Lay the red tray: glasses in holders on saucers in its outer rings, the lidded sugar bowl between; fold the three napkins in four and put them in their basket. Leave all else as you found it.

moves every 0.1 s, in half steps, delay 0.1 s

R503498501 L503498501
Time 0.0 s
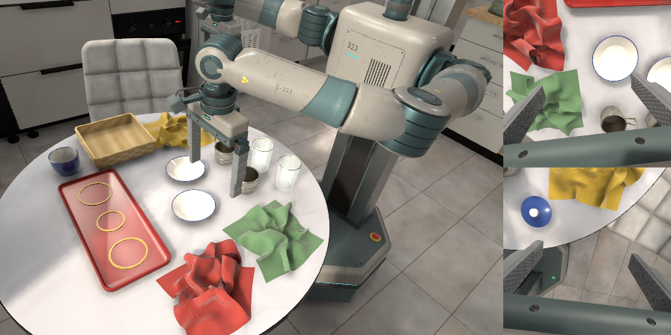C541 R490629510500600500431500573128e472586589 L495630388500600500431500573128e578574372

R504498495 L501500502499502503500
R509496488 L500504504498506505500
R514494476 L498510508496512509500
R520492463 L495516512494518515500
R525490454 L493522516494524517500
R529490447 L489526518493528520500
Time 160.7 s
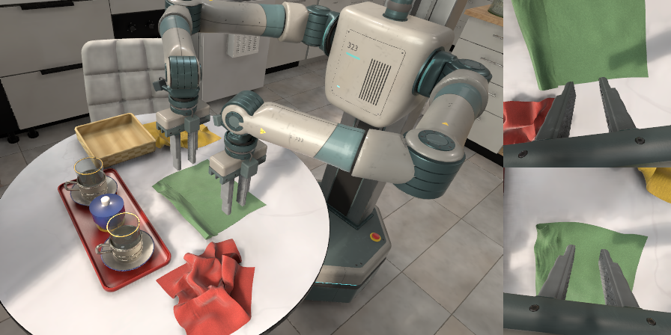C541 R473658429499600499573501568036e462585514 L508658393500600500572500569036e588589363

R504496502
hold
hold
hold
R498500501 L500502500
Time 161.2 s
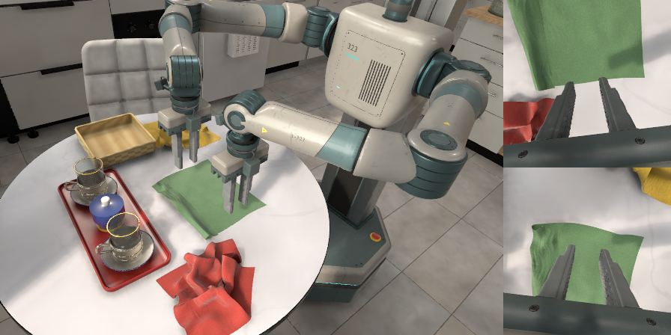C541 R474658430500600500573500568036e462584514 L509658393500600500572500569036e589588363

R495506498 L495506498
R489512497 L491514496
R484518495 L486518496
R479522496 L483522494
R476524495500498500500 L482524492
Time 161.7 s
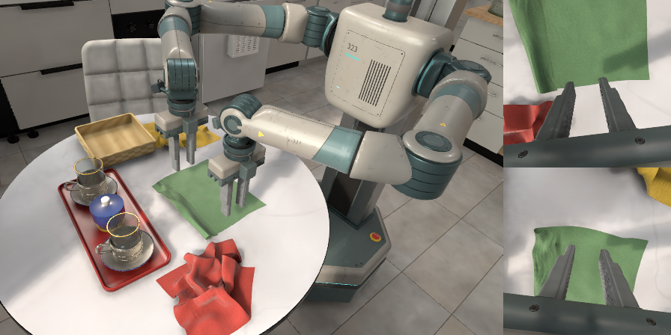C541 R472660429500600500573500568036e462586514 L507660393500600500573499569036e587589363

R479528496 L483528494
R481528495 L487530493
R489530497500500500500 L492530498
R495528498 L496526498
R500524500 L500522500
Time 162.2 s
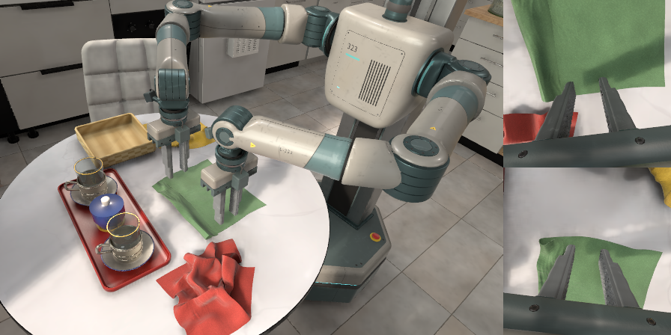C541 R467666428500600500572500569036e462589513 L504667391501600500572499569036e585593365

R500518500 L500518500
hold
R503504501 L503504501
R503500501
hold
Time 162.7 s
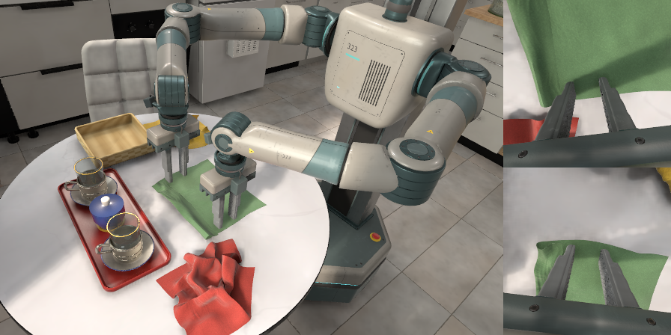C541 R467670428500600500572500569036e462591513 L504670391500600500573500569036e585596365

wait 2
R503500501 L501500502
R503504501 L501502502
R503506501 L503504501
R503506501500500500491 L502506499500500500491
R503506501
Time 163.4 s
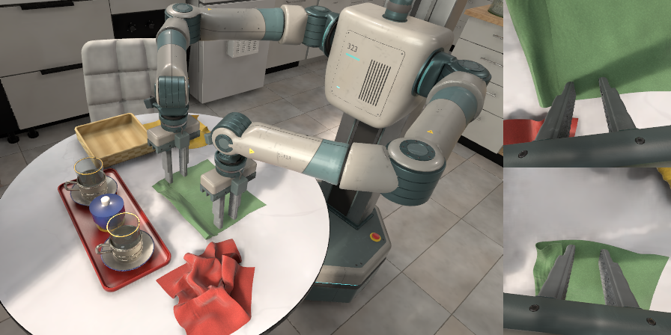C541 R467670428500600500572500569036e462592513 L504670391500600500572500569036e585596365

hold
hold
L503504501
hold
hold
L503506501
hold
R501504502 L503504501
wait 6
R503506501
hold
L503506501
hold
R501504502
L503504501
hold
R501506502
hold
hold
R503504501 L503506501
hold
hold
R501506502 L503504501
hold
hold
hold
R501504502 L503506501
hold
hold
R503506501 L503504501
hold
hold
hold
R501504502 L503506501
hold
hold
R501506502 L503504501
hold
hold
L503506501
hold
R503504501
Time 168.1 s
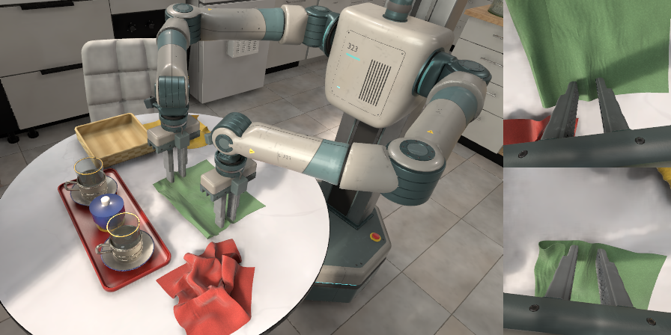C541 R467670428500600500572500569027e462592513 L504670391500600500572500569027e585596366

L503504501
R503506501500500500490 L503504501500500500490
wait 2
R501504502 L503506501
R501504502500500500491 L503506501500500500492
R501506502
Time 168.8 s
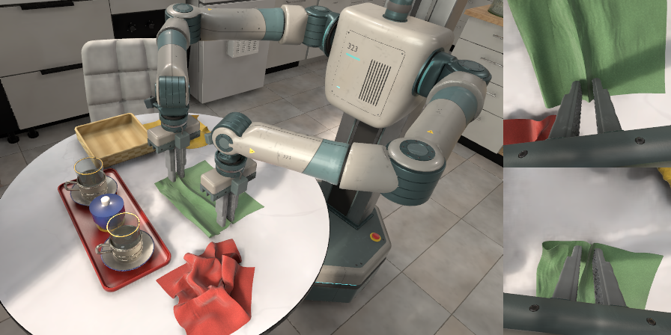C541 R467670428500600500572500569017e462592513 L504670391500600500572500569017e585596365

R501506502500500500495 L503504501500500500495
hold
hold
hold
L502506499
hold
R503504501
L503504501
R503506501
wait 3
L502506499
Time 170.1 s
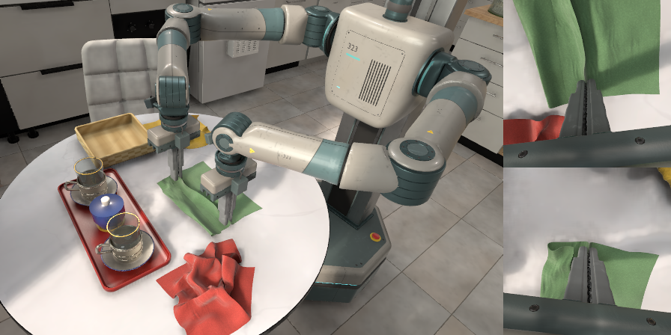C541 R467670428500600500572500569002e462592513 L504670391500600500573500569002e585596365

R501504502
hold
R501506502 L503504501
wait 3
L502506499
hold
hold
L502504499
hold
hold
L503506501
hold
R503504501
L502504499
R503506501
hold
hold
L503506501
hold
hold
L502504499
hold
hold
R501504502 L503506501
hold
hold
R503506501 L502504499
hold
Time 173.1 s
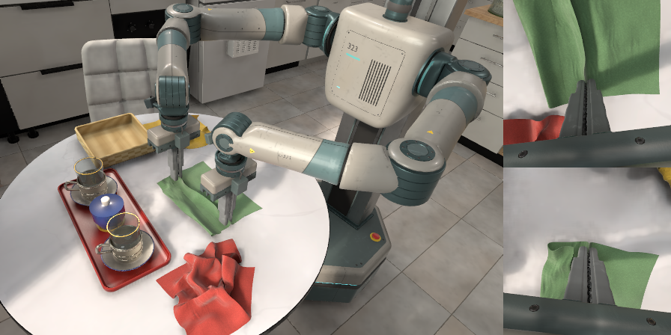C541 R467670428500600500572500569002e462592513 L504670391500600500573500569002e585596365

hold
L503506501
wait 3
L502504499
R501504502
hold
R501506502 L503506501
hold
hold
R503496501 L502496499
R503484501 L502484499
R503466501 L502466499
R503448501 L502448499
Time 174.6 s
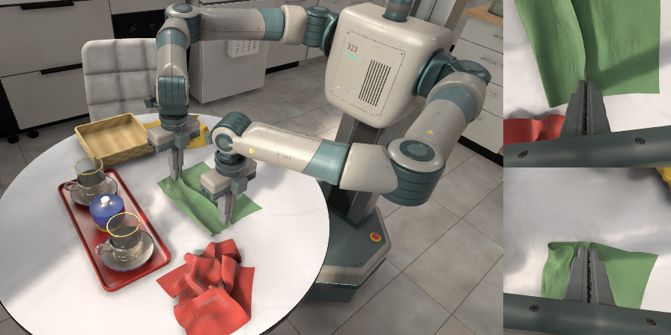C541 R467670428500600500572500569002e462592513 L504669391500600500572500569002e585596365

R503434501 L503436501
R501428502 L502430499
R501426502502500499500 L502428499
R501424502 L501426497502500499500
R503424501 L502426499e496460505
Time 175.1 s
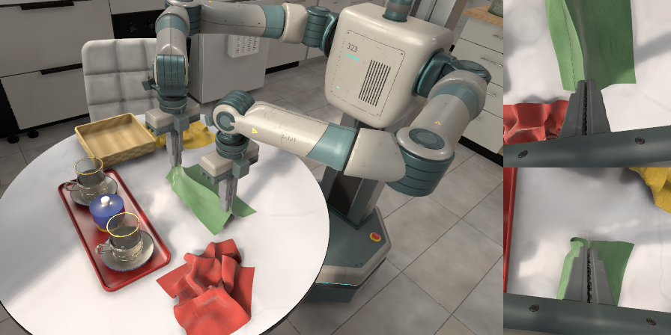C541 R467656428500600500572500569002e462585514 L504656391500600500572500569002e585590365

R503424501 L502424499e500456504
R503430501 L502428499
R504436502 L502436499
R503446501 L502448499
R503458501 L502460499
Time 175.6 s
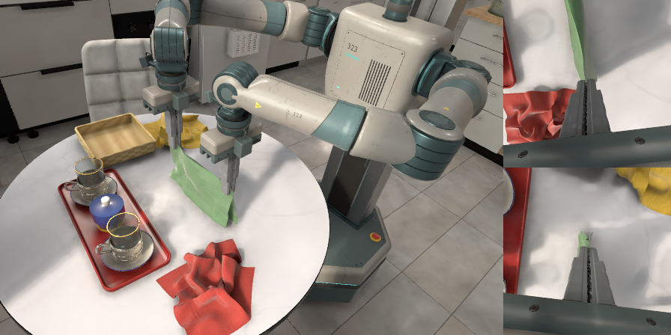C541 R467641429500600500572499569002e463578514 L503641391500600500573500569002e585581366

R503474501 L503476501
hold
hold
hold
hold
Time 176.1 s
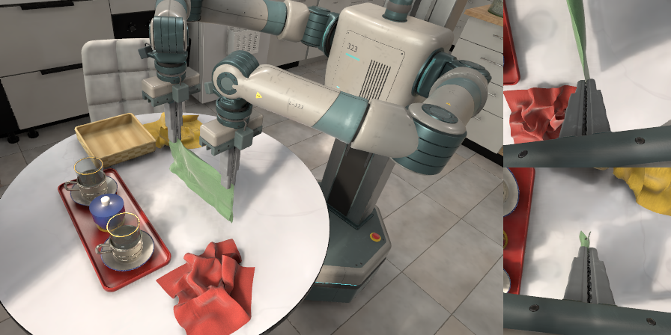C541 R467637429501600500572499569002e463575513 L503638391500600500573499569002e585578366

hold
hold
hold
hold
hold
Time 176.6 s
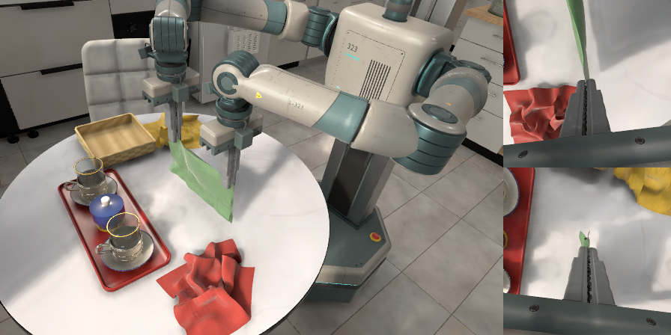C541 R467637429501600500572499569002e463575513 L503637391500600500573499569002e585578366

hold
hold
hold
hold
hold
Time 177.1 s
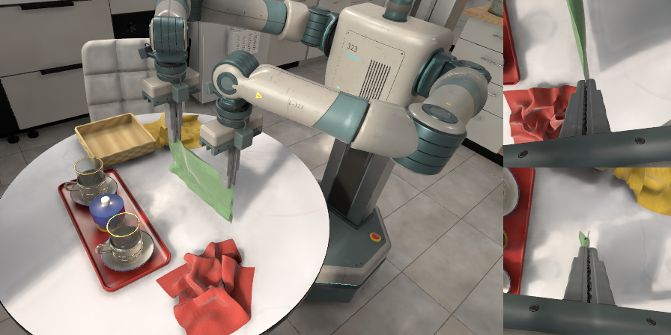C541 R467637429501600500572499569002e463575513 L503638391500600500573499569002e585578366

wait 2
R503504501499500503500 L503504501499502503500
R503512501498500504500 L503512501498502504500
R504524502496500505500 L505522502497500506500
R507532505494502506500 L507530505495500507500
R512536509492500509500 L512536509492500509500
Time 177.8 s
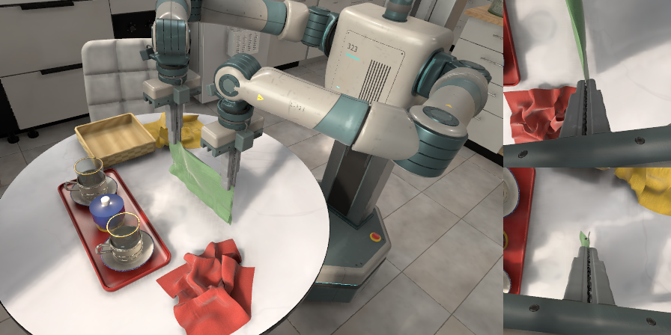C541 R467639429499600499573501569002e463576514 L503639391499600499573501568002e585579366

R517538513490500510500e493514525 L517538513492500509500
R522536518490500510500 L522536518490500510500
R526534522490500510500 L525534520490500510500
R527534524490500510500 L527534524490500510500
R527532524490500510500 L528534525491500512500e515510489
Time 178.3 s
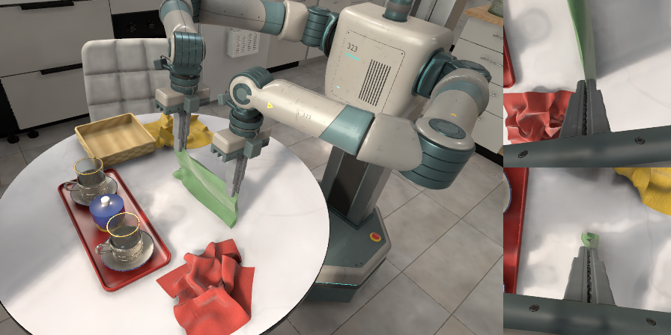C541 R470647432492599493572511568002e461579520 L506647393492599493572511568002e589583362

R527532524490500510500 L528534525493500511500e515512489
R527532524490500510500 L528532525492500509500
R528532525490500510500 L527530524490500510500
R528530525490500510500 L527532524490500510500
R531528526489500513500 L530528524489500513500
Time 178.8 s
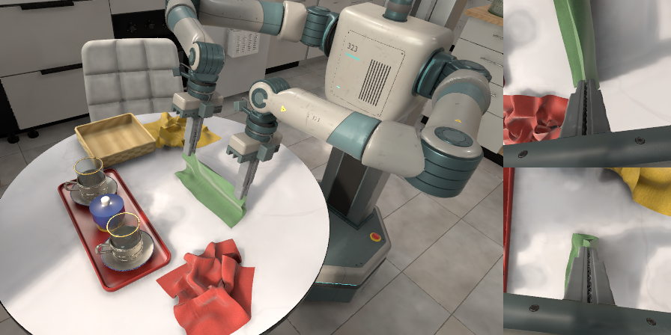C541 R476655437484598485571522567002e460583527 L512655398484598486571521567002e592585360

R531526526489500513500 L531526526489500513500
R531524526489500513500 L532524528487500514500
R531524526487500514500 L532524528487500514500
R531524526487500514500 L532524528489500513500
R531524526487500514500 L531524526489500513500
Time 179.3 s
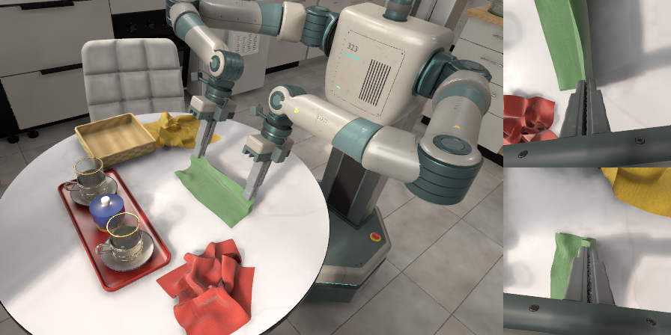C541 R481661442475594477568534565002e459587532 L518660404475594477568534565002e594589359

R530520524488500511500 L528522525489500513500
R527520524490500510500 L527520524488500511500
R522516519492500509500 L522516519492500509500
R518512515493500508500 L518510515492500507500
L511506507
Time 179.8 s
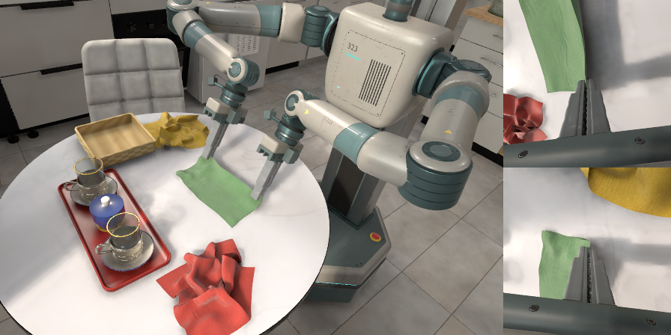C541 R487665447468590469565545561002e459593535 L523665409467589470565545561002e592593360

hold
hold
R503498501 L503498501
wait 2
R503498501500500500516 L503498501501500502516
hold
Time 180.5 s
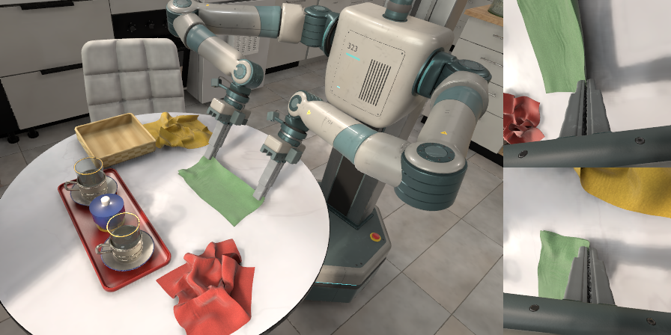C541 R488666448466588468564547561002e459594535 L524666410466588468564547560002e591594361

hold
hold
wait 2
R505498504 L505498504501500497500
R509498508503500498500e499490498 L509498508502500496500
R517500513504500495500 L515500514503500494500
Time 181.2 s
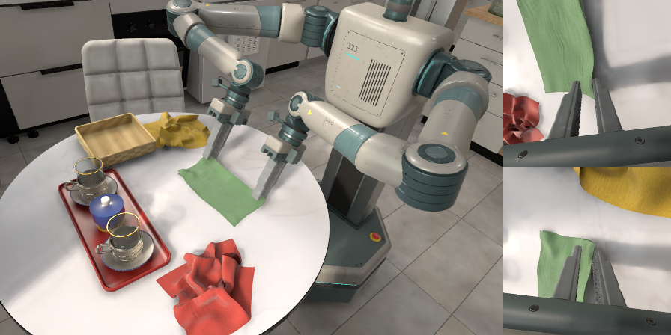C541 R488666449466588468564547561018e459594536 L525666411466589468564546561018e592594361

R522498518507500492500 L522500518507500492500
R526498522508500491500 L526500522509500488500
R528496525512500489500 L528498525511500487500
R531496526511500487500 L530496524511500487500
R529492523513500486500 L527492524511500487500
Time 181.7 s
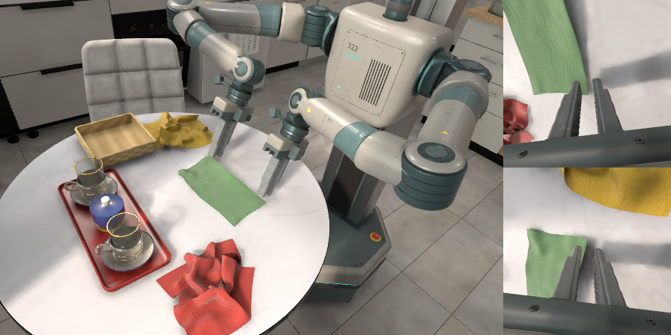C541 R493666453471592473567539563018e459592536 L529666415472592473567538563018e591594361

R522484518513500486500 L522484518511500487500
R513476511512500489500 L513476511511500487500
R508470507512500489500 L508468507512500489500
R506466503512500489500 L506466503512500489500
R505466502510500490500 L505466502512500489500
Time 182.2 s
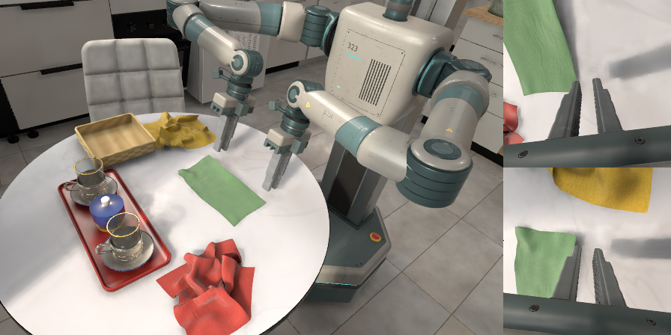C541 R496663456480596482570527566018e459589536 L532662418481596481570527566018e592591360

R505468502510500490500 L504468502510500490500
R504474502508500491500 L503474501507500492500
R503478501505500493500 L502480503506500494500e503482498
R503486501502500496500e502486499 L503488501e500488500
R503492501
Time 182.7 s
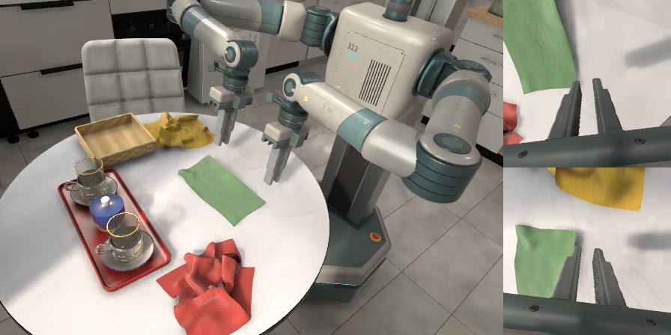C541 R496657456487598487572518567018e459585535 L532657418487598487572518567018e593588360

L503496501
hold
hold
R502496495502494499500 L503496494
R501494490502488499504 L505492484501500497503
R502490483503480498500 L508486473502500496500
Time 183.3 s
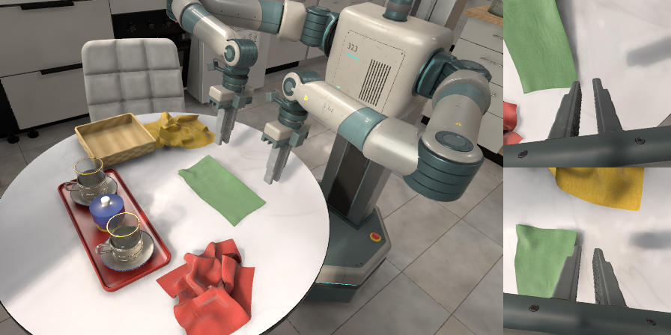C541 R496657456487598488571517568018e459583535 L532657418488598488572517567018e593587360

R502488478506474499503 L509482463504500495503
R501484474508468498500 L511476455504500495500
R504484470508464498503 L512474447504500495500
R503482469507462496500 L511472446504500495500
R503482469507462496504 L511472446504500495505
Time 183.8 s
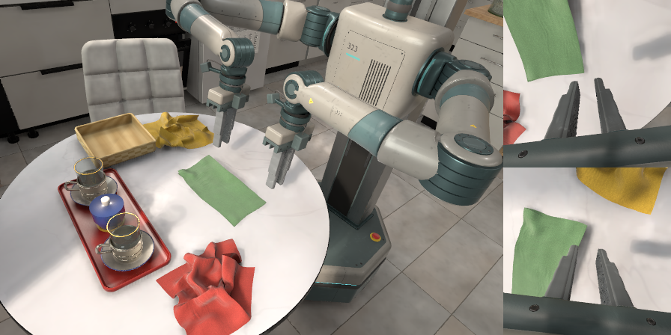C541 R496655451491599490557513581028e460582531 L534653410491599490572513568023e600585356

R503482469507460496500 L512474445506498494500
R501482469507460496503 L512474445506500494500
R500482468510460497500 L511474443506500494500
R500482468510462497503 L511472443504500495505
R500484468508462498500e508488457 L511472443504500495500
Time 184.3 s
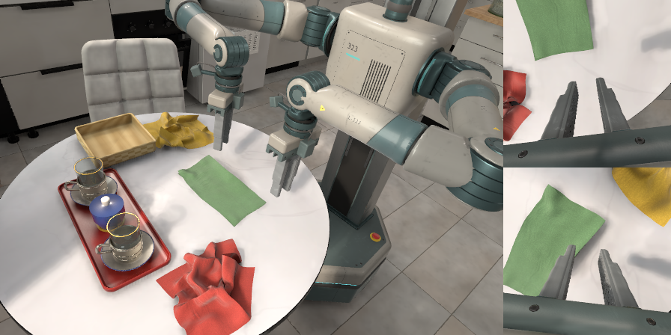C541 R496651445496600494532507595035e461580524 L536648398495600495573507568028e608583352

R501484469507460496500 L511472446504500495500
R502486471505460497500 L511474446504500495500
R504490470505460497500 L508476445504500495503
R504496470503460498500 L507480443
R505502472503460501503 L501484442502500496500
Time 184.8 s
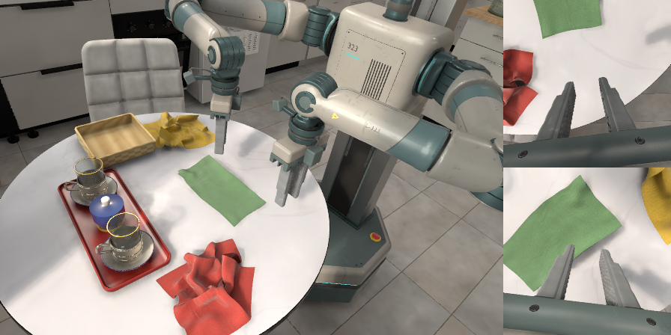C541 R496648438500600499504501600038e462578516 L538643387498600498573502568036e615581350

R506504474501460502500 L497488442
R506506474500460500500 L494490441
R506508474500460500500 L492494440
R506508474500460500500 L491496439
R506508474498460501500 L489498440e500500500
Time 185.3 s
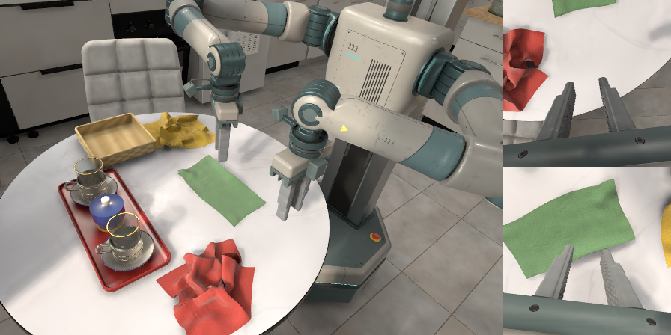C541 R497650432500600500474500597041e464580510 L537640374500600500573500569036e618581349

R506506474498460501500 L489498440e498498501
R505506472500460500500 L487498441e498500501
R506506474500460500500 L487498441e492500502
R506506474500462500500 L488498442
R505506476500466500500 L489498449
